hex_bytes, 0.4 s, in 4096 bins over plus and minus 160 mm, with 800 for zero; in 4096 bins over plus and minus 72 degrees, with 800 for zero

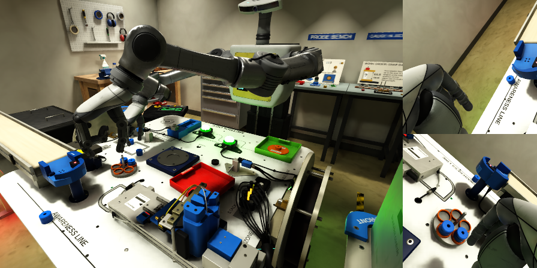R -273 361 767, -2 100 1, -52 -1 -85, 24, tips 14 23 134, 16 79 135, 7 47 80, -11 43 71. L -213 215 410, 0 100 0, 92 0 40, 26, tips 14 -22 134, 16 -80 136, 7 -47 80, -11 -44 72. Base. Camera 450, 0 40 92, 100 0 0

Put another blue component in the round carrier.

7FE6D07F47CC6B16E6C36800800800800800800800800800800800800800800800800800800C07800800800800800800800800800800800800800800800
